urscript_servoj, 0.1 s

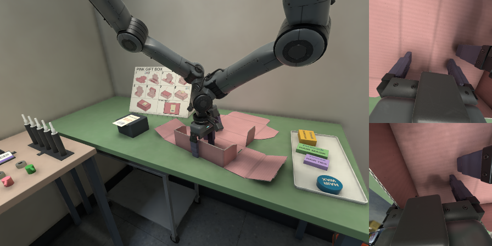R joints 28 12 -86 71 -47 -51 50, 270 -10 14, 3 -1 -100, 97 -25 3, 94. L joints 39 7 -82 47 -47 -17 7, 396 -2 18, -8 -29 -95, -97 25 0, 93. Torso joints 690. Base. Camera -307 -278 445, 77 47 -44, 49 -87 -7
servoj([0.4923, 0.2024, -1.5037, 1.2342, -0.8284, -0.8940, 0.8756]) # right
rq_move(0) # right
servoj([0.6746, 0.1196, -1.4259, 0.8173, -0.8255, -0.2996, 0.1281]) # left
rq_move(2) # left
set_torso([0.690])
set_base([0.000, 0.000, 0.0000])

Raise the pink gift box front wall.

servoj([0.4923, 0.1954, -1.5102, 1.2076, -0.8108, -0.8749, 0.8587]) # right
servoj([0.6754, 0.1407, -1.4194, 0.8710, -0.8413, -0.3302, 0.1517]) # left
rq_move(0) # left
set_torso([0.688])
set_base([0.000, 0.000, 0.0001])
